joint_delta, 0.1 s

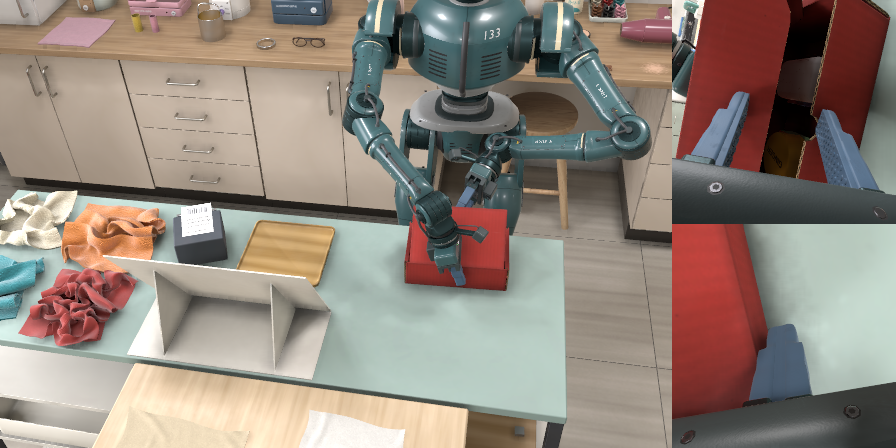R joints 83 1 -105 45 110 -61 -53, 584 36 45, 3 31 -95, 100 3 4, 0. L joints 67 35 -110 128 -16 -71 18, 426 18 96, 83 -40 -39, -43 -1 -90, 54. Torso joints 389. Base. Camera 1784 63 1273, -73 -19 -66, -19 98 -6

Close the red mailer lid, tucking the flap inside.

R502517485549467552531500 L492496504492535507501501 B500500500
